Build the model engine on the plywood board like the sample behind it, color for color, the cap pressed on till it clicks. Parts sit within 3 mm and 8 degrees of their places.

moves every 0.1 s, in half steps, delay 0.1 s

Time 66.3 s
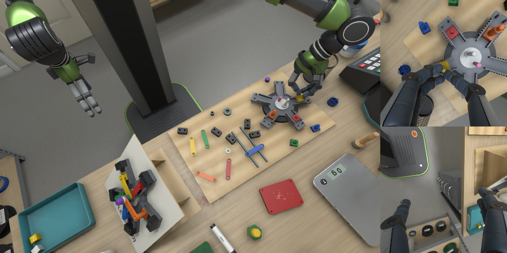C565 R412634336515596475547471417126t500425646i512574647m488574647e370560409 L586656347510597476404515522000t500508645i512491647m488496645e526571396

L500502500511490506500
L500502500511490506500
L500504500
L498506500
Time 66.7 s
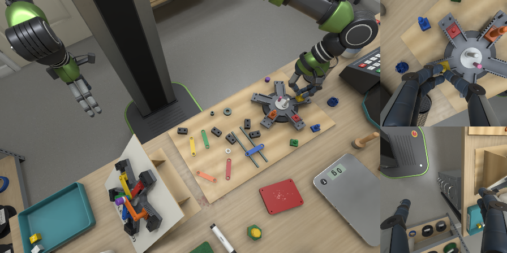C565 R412634336515596475547471417126t500425646i512574647m488574647e370560409 L586657347508598482402511518000t500508645i512491647m488496645e528570394

L498506502502500500500
L497502504
hold
L497498504502500500500
L498498500512500504500
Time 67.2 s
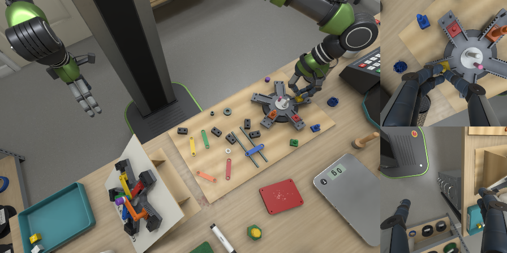C565 R412634336515596475547471417126t500425646i512574647m488574647e370560409 L586658347508598484402510517000t500508645i512491647m488496645e529569394

L501500496521500505500
L501500490531500507500
L501500490533500507500
L499502492525500506500
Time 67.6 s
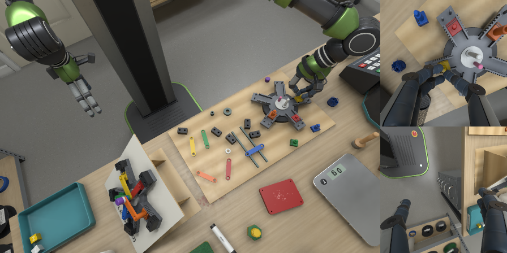C565 R412634336515596474547471417126t500425646i512574647m488574647e370560409 L586658347505600493402506518000t500508645i512491647m488496645e534566389

L499502496
L498506500
L498506500
hold
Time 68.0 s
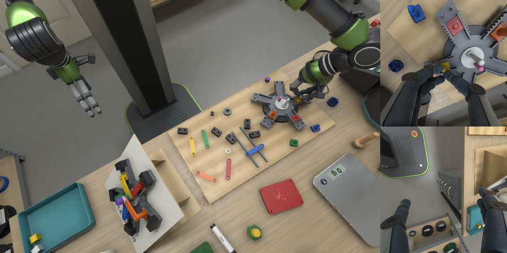C565 R412634336515596475547471417126t500425646i512574647m488574647e370560409 L586659346503600504402502518000t500508645i512491647m488496645e540560383

hold
hold
hold
Lt500498499i500504498
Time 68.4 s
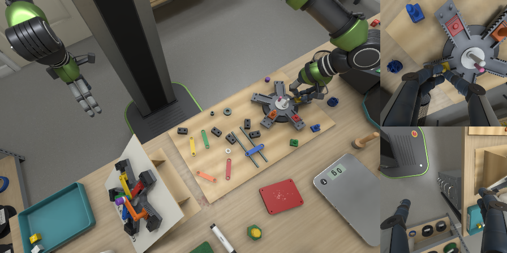C565 R412634336515596475547471417126t500425646i512574647m488574647e370560409 L586659346503600504402502519000t500508645i512491647m488496645e540560382

Lt500499500i500500501
Lt500502500i500498500m500498500
Lt500503500i500497500m500497500
Lt500504499i500496499m500495500
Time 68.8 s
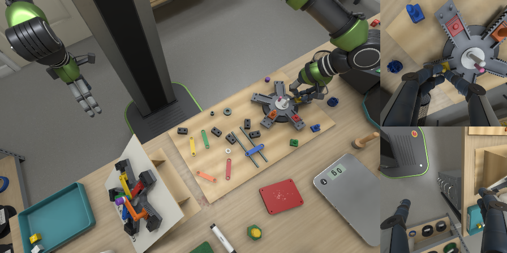C565 R412634336515596475547471417126t500425646i512574647m488574647e370560409 L586659346503600504402502519000t500509646i512490647m488496645e540560382

Lt500506500i500495500m500494501
Li500497500m500494501
Lt500503500i500499500m500495501
Lm500496501
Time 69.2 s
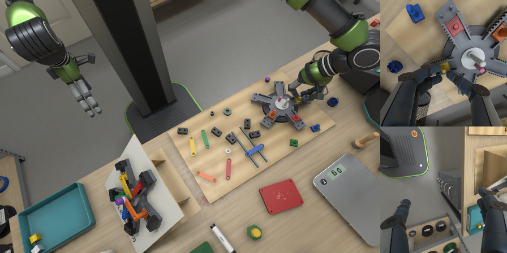C565 R412634336515596475547471417126t500425646i512574647m488574647e370560409 L586660346503600504402502519010t500515645i512486646m488490645e540560382

hold
hold
L500486502498500498500
L498468500497498495500t500504500i500496500m500495500
L496438497495492493500
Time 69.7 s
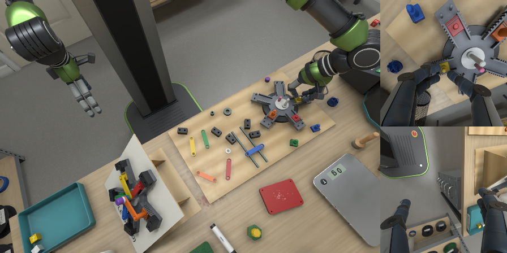C565 R412634336515596475547471417126t500425646i512574647m488574647e370560409 L586659346503600504402502519013t500515645i512486646m488486646e540560383

L494416489495484493500
L488426472496460497500
L483454451500438502500
L479482434501420504500
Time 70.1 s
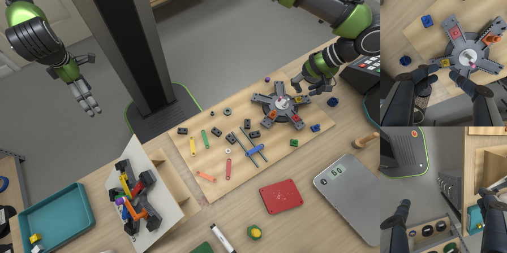C565 R412634336515596474547471417126t500425646i512574647m488574647e370560409 L586648344506600502401506510020t500519645i512482646m488482646e532567388

L480498428501412504500
L478506428500410502500
L478506428498410500500
L476506430496410497500
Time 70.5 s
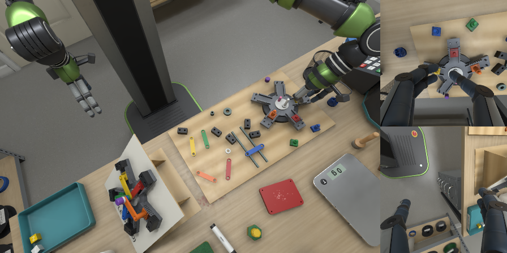C565 R412634336515596475547471417126t500425646i512574647m488574647e370560409 L583647333503600505407504463021t500519645i512482646m488482646e531566386

L478506430496410497500
L478508428496408497500
L480508426496408497500
L478510428499410496500
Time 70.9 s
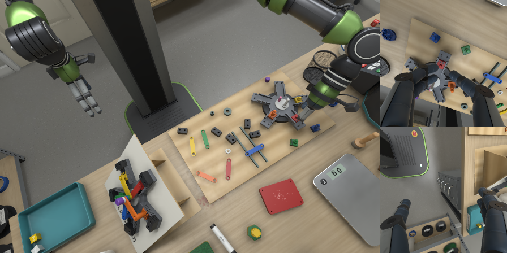C565 R411634336515596474547471417126t500425646i512574647m488574647e370560409 L579648321501600506437505422021t500519645i512482646m488482646e527568386

L478514430499412496500
L480528441499424496500
L485544451499438496500
L490552470499462496500
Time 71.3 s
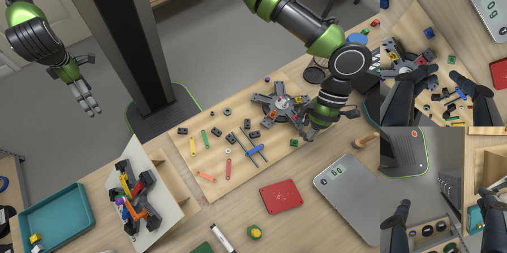C565 R412634336515596475547471417126t500425646i512574647m488574647e370560409 L576651309499600506482506402021t500519645i512482646m488482646e523569383

L496548485
L498530498498494498500
hold
hold
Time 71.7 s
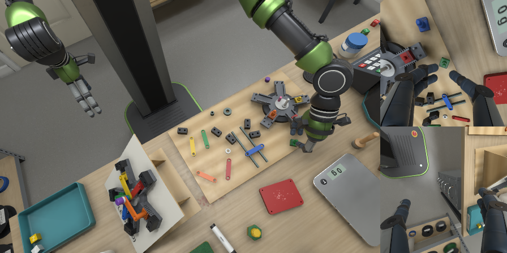C565 R412634336515596475547471417126t500425646i512574647m488574647e370560409 L575659305500600506499506400021t500519645i512482646m488482646e524567380

L498500502
hold
hold
hold
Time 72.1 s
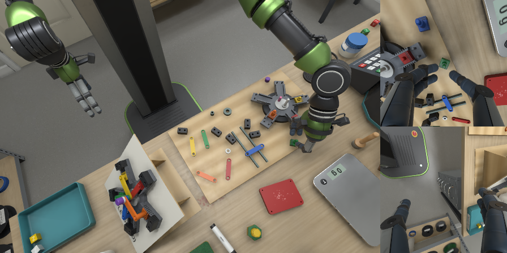C565 R411634336515596475547471417126t500425646i512574647m488574647e370560409 L575659305500600505499505400021t500519645i512482646m488482646e524567380

hold
L500500502500494500500
L500502502500486500500
L500504500500474500500
L500508500500466500500
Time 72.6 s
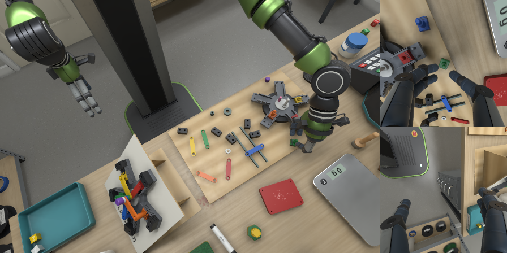C565 R412634336515596475547471417126t500425646i512574647m488574647e370560409 L575659305500600505502505400021t500519645i512482646m488482646e523567380

L498516500500464500500
L498524502500468498500
L498528502
L500524502500490498500
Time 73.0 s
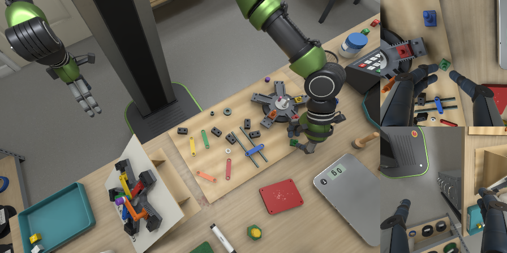C565 R411634336515596475547471417126t500425646i512574647m488574647e370560409 L575662305498600505521506402021t500519645i512482646m488482646e523567379

L500516502
hold
hold
Lt500496500i500504500m500503500
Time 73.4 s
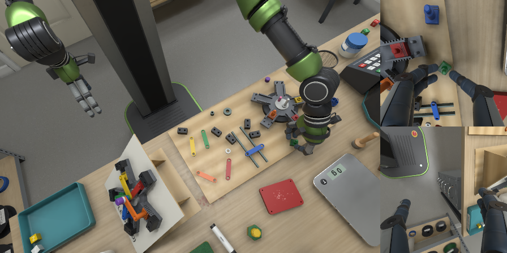C565 R412634336515596475547471417126t500425646i512574647m488574647e370560409 L575665305499600506525506403021t500519645i512482646m488482646e524566378

Li500505500m500504500
Lt500496500
Lt500495500i500505500m500504500
Li500505500m500504500
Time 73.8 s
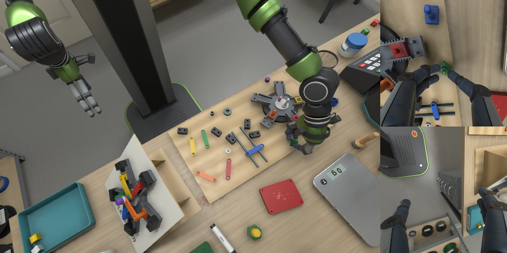C565 R411634336515596475547471417126t500425646i512574647m488574647e370560409 L575665305499600506525506403013t500515645i512486646m488485646e524566377

Lt500496500i500505500
Lt500501500i500501500m500504500
Lt500501500m500504501
hold
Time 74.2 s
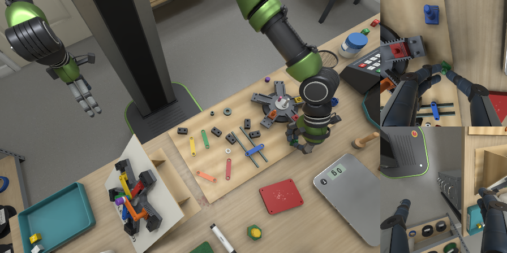C565 R412634336515596475547471417126t500425646i512574647m488574647e370560409 L575665305499600506525506403008t500514646i512488647m488489646e524566377

Lm500505500
Lt500499500m500503500
Lt500496499i500504499m500503499
Lt500493497i500506498m500503498
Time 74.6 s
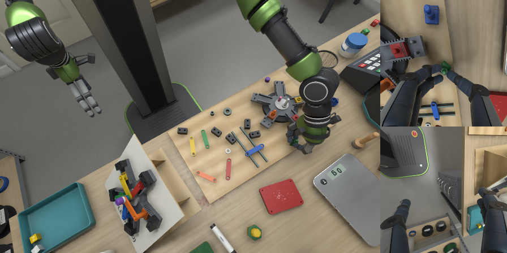C565 R412634336515596475547471417126t500425646i512574647m488574647e370560409 L575665305499600506525506403006t500514646i512488647m488493647e524566377

Lm500503498
Lt500494498i500507498m500503499
Lm500502499
hold
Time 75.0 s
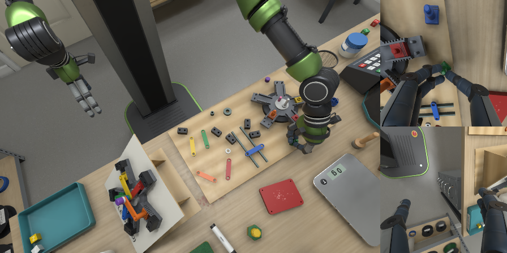C565 R412634336515596475547471417126t500425646i512574647m488574647e370560409 L575665305499600506525506403002t500511645i512488647m488496645e524566377

Li500508497
hold
hold
L498486502
L498470500
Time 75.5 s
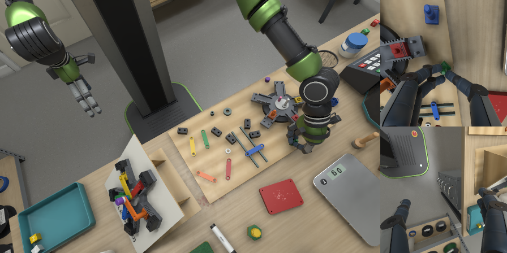C565 R412634336515596475547471417126t500425646i512574647m488574647e370560409 L575665305499600506525506403001t500511645i512489647m488497644e524566377

L498442500
L499416504498502500500
L497400520498512498500
L494402540499526496500
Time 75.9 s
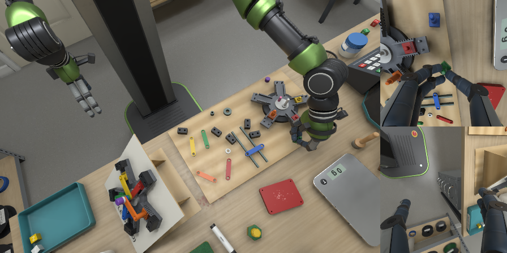C565 R412634336515596475547471417126t500425646i512574647m488574647e370560409 L575656305499600505524505403001t500511645i512489647m488497644e520569381

L490428569499548492500
L489458591499566490500
L489482607502580486500
L488492611504584484500
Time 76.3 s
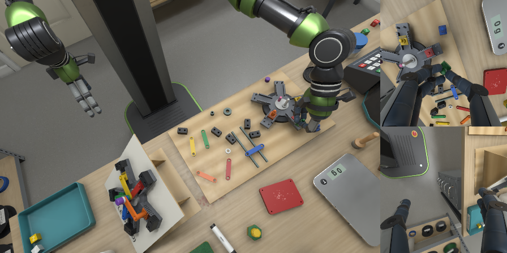C565 R411634336515596475547471417126t500425646i512574647m488574647e370560409 L574644316505600504498504400001t500511645i512489647m488497644e514574392

L488494613506586485500
L486496613508584485500
L486496613510584485500
L486498613512582484500
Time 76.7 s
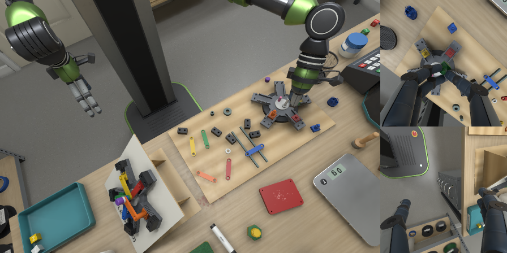C565 R412634336515596475547471417126t500425646i512574647m488574647e370560409 L572643335516599502452509413001t500511645i512489647m488497644e507577403

L487506605512578484500
L489520593512568486500
L491546565512548490500
L495564538507528495500
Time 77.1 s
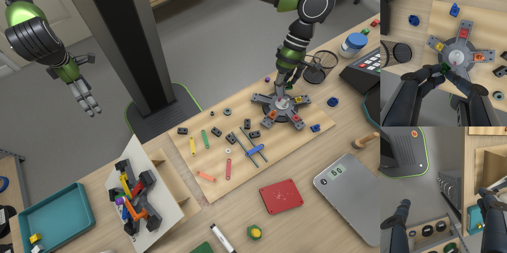C565 R411634336515596475547471417126t500425646i512574647m488574647e370560409 L570645351526597499422520441001t500511645i512489647m488497644e500578410

L498566516504512499500
L501552506
L500532502
hold
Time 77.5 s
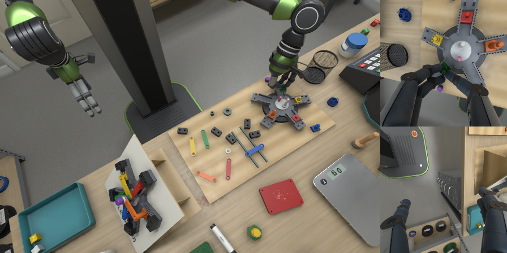C565 R412634336515596475547471417126t500425646i512574647m488574647e370560409 L570655354527596499418522448001t500511645i512489647m488497644e499578411

hold
hold
hold
hold
hold
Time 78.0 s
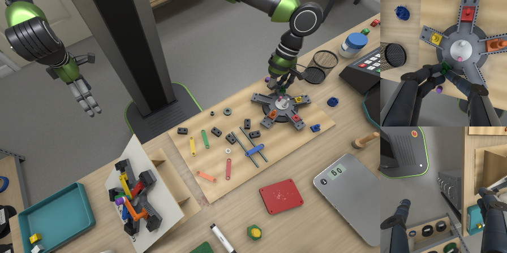C565 R411634336515596475547471417126t500425646i512574647m488574647e370560409 L570656354527596499418522448001t500511645i512489647m488497644e500578410

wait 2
L498500502496498497500
L498502502493498495500
L498506502489498492500
L498506502487498492500
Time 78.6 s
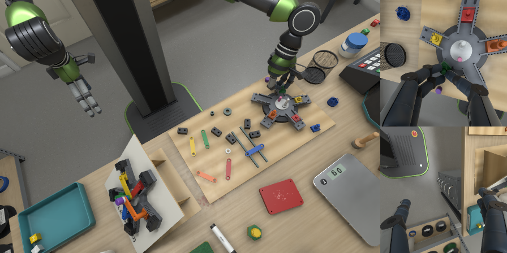C565 R412634336515596475547471417126t500425646i512574647m488574647e370560409 L570656354528596497418522447001t500511645i512489647m488497644e499579411

L500506502491498493500t500497499i500509496
L498508502495498495500
hold
L496504499
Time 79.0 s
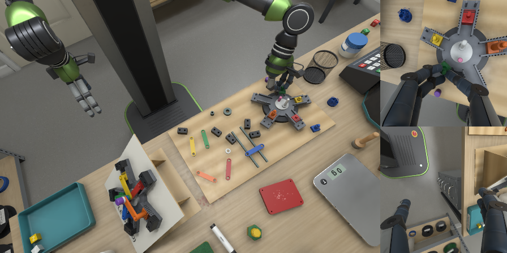C565 R411634336515596474547471417126t500425646i512574647m488574647e370560409 L570658355532595493420523445002t500512645i512489647m488497644e496579413

L496500499
L496500499500500502500
L500500500500500512500
L506500501503500523500
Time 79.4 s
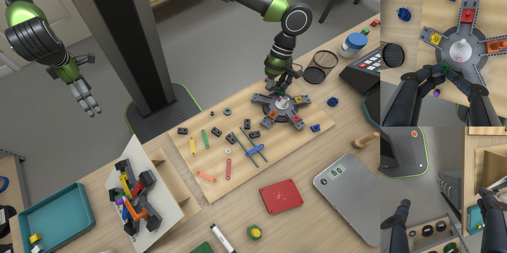C565 R411634336515596475547471417126t500425646i512574647m488574647e370560409 L569658355531595493420522445002t500512645i512489646m488497644e496579413

L510500499503500533500
L512500500503500535500
L508502499503500525500
L504504501
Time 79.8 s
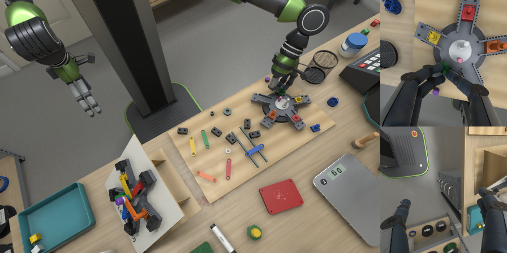C565 R411634336515596475547471417126t500425646i512574647m488574647e370560409 L571658354515599494417509445002t500512645i512490646m488497644e503578409

L500508500
L500508500500500502500
hold
hold
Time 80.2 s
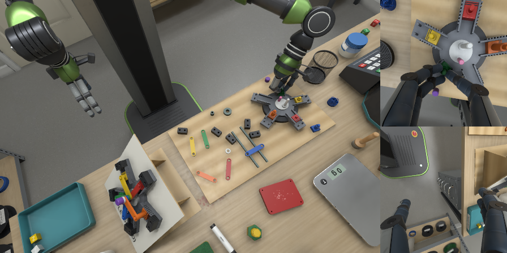C565 R411634336515596475547471417126t500425646i512574647m488574647e370560409 L571660354512599494417507445002t500512645i512490646m488497644e507577407

hold
hold
hold
Li500505498
Lt500499499i500502499
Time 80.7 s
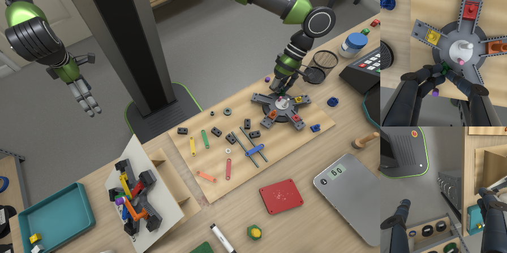C565 R411634336515596475547471417126t500425646i512574647m488574647e370560409 L571660354511599494417506445002t500512645i512490646m488497644e507577407

Lt500501500i500499500m500499500
Lt500503500i500498500m500497500
Lt500504500i500497500m500496500
Lt500504500i500496500m500495500
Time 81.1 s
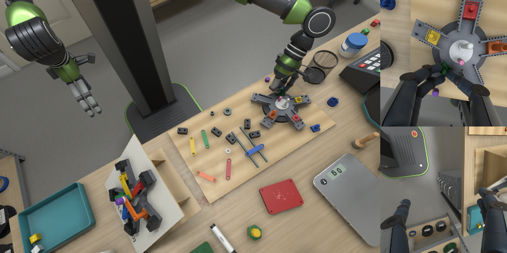C565 R412634336515596475547471417126t500425646i512574647m488574647e370560409 L571660354511599494417506445005t500514645i512488647m488496644e507577407

Li500497500m500494501
Lt500501500m500492501
Lm500493502
Lm500494501
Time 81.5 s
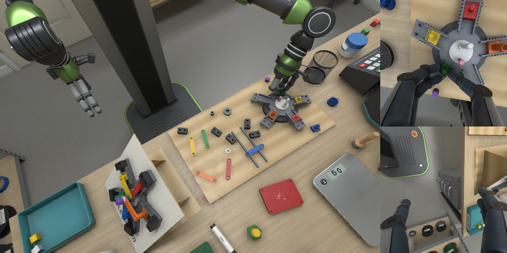C565 R412634336515596475547471417126t500425646i512574647m488574647e370560409 L571660354511599494417506445014t500517645i512485647m488489645e507577407

Lm500497501
Lm500498501
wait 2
L500488502
L500472502t500502500i500497500m500497500
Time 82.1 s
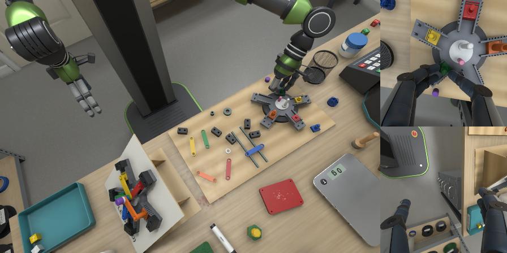C565 R412634336515596475547471417126t500425646i512574647m488574647e370560409 L571660354511599494417506445016t500517645i512484647m488484647e507577407

L500444500500498500500
L503424492500492500500t500502500
L518426470499472504500m500499500
L534446448499450508500
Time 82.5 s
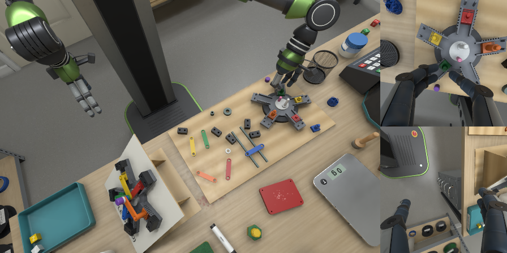C565 R412634336515596475547471417126t500425646i512574647m488574647e370560409 L571653354511599495417506444020t500519645i512482647m488482647e506578408

L547472428499430510500
L552492421501422510500
L554502417501418510500
L552506417501418508500
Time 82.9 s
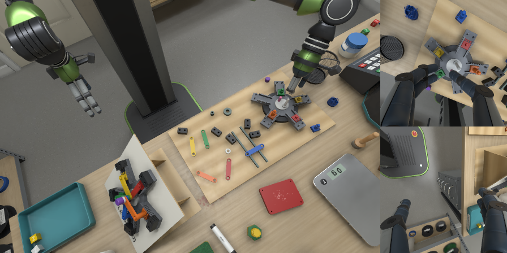C565 R411634336515596474547471417126t500425646i512574647m488574647e370560409 L578646344508600498440503420021t500519645i512482647m488481647e511576404

L552506417501416506500
L552506417501416506500
L552506417503418505500
L550512422503422505500
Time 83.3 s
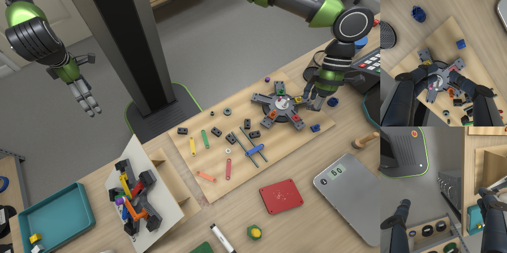C565 R412634336515596475547471417126t500425646i512574647m488574647e370560409 L587648331502600502483503401021t500519645i512482647m488481647e519573396

L542528435504436503500
L531546452502452500500
L518552474502472498500
L508544489
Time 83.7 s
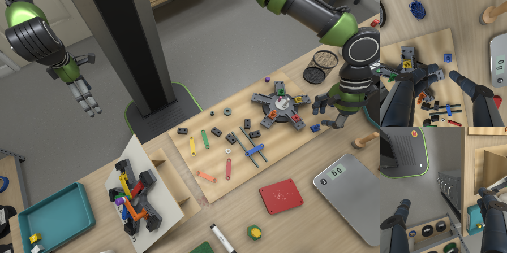C565 R412634336515596475547471417126t500425646i512574647m488574647e370560409 L594652319498600505522505403021t500519645i512482647m488481647e528567386

L500526498
L498512502
hold
hold
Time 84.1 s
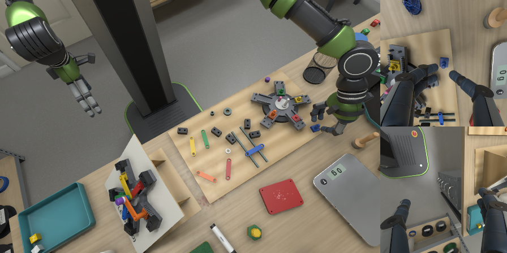C565 R412634336515596475547471417126t500425646i512574647m488574647e370560409 L595658317498600506528506404021t500519645i512482647m488481647e531564382

hold
hold
hold
L498506502500498500500
L497514504500496500500
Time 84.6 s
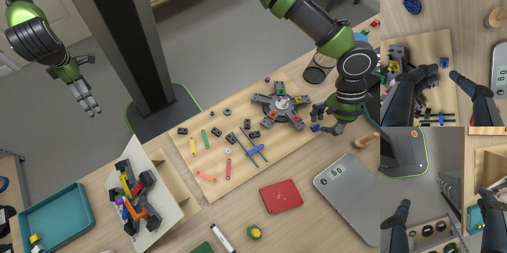C565 R412634336515596475547471417126t500425646i512574647m488574647e370560409 L595658317499600505528506404021t500519645i512482647m488481647e531565382

L497526504
L497532506
L499530504
L497524504
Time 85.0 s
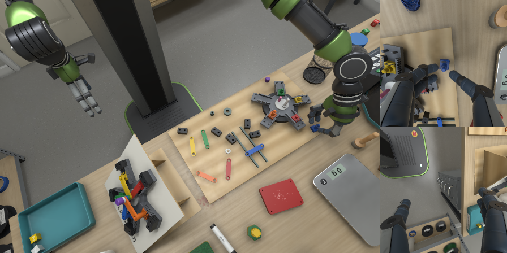C565 R412634336515596475547471417126t500425646i512574647m488574647e370560409 L595662318498600506529506405021t500519645i512482647m488481647e533563381

L500512502
hold
hold
Lt500496500i500505500m500505500
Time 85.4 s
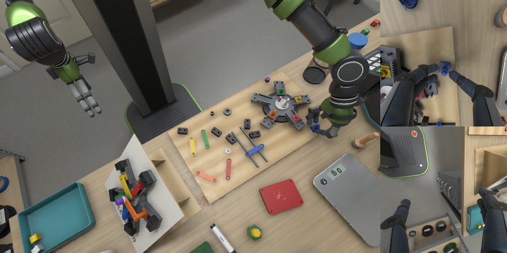C565 R412634336515596475547471417126t500425646i512574647m488574647e370560409 L595665318498600505529506405021t500519645i512482647m488481647e535561379

Lm500506500
Lt500495500i500505500
Lt500495500i500506500m500506500
Lt500495500i500505500m500506500
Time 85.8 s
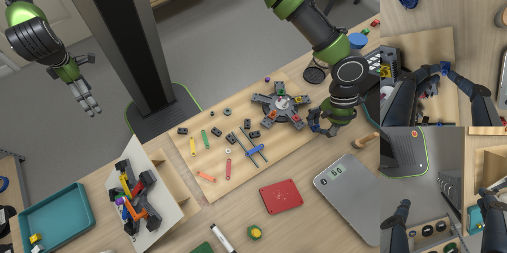C565 R412634336515596475547471417126t500425646i512574647m488574647e370560409 L595665318498600505529506405012t500515645i512486647m488487647e535561379

Lt500495500i500506500m500506500
Lt500501500i500501500m500506500
Lt500498499i500503499m500502499
Lt500495497i500506497m500503498
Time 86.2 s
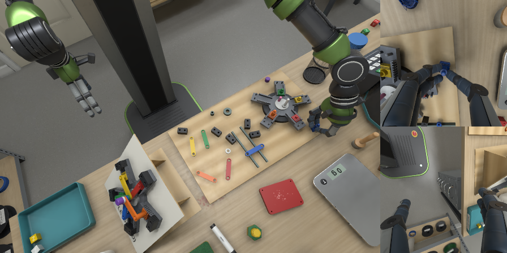C565 R412634336515596475547471417126t500425646i512574647m488574647e370560409 L595665318498600505529506405006t500513646i512488648m488493647e535561379

Lt500492497i500507497m500503498
hold
hold
Lt500495498
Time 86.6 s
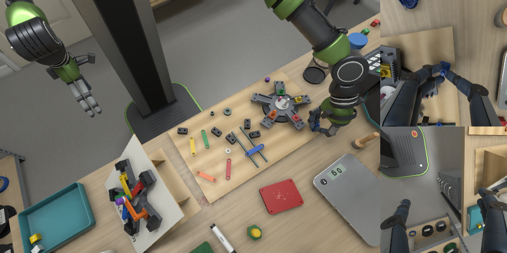C565 R412634336515596475547471417126t500425646i512574647m488574647e370560409 L595665318498600505529506405002t500511645i512488647m488496645e535561379

Li500508497
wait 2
L498486502
L498468500
L498438500
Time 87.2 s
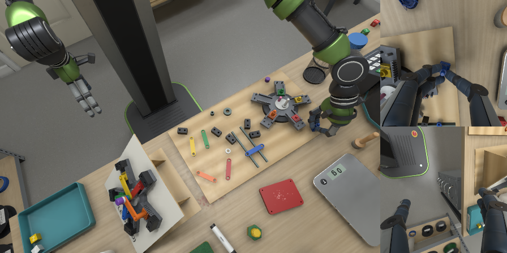C565 R412634336515596475547471417126t500425646i512574647m488574647e370560409 L595665318498600505529506405002t500511645i512488647m488496645e535561379

L495414503500506500500
L489408508500528500500
L482420516500552502500
L475446521500572502500
